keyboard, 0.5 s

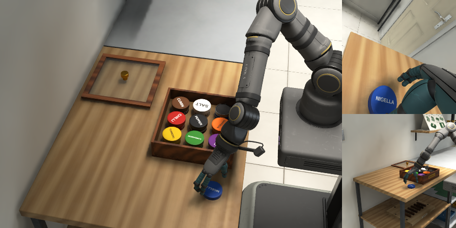R 111 1024 729, 1 100 0, -79 1 -61, 75, tips 12 -4 105, 18 83 105, 3 83 106. Base. Camera 1887, 0 72 70, 100 1 0

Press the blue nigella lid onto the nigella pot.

> f4 s1
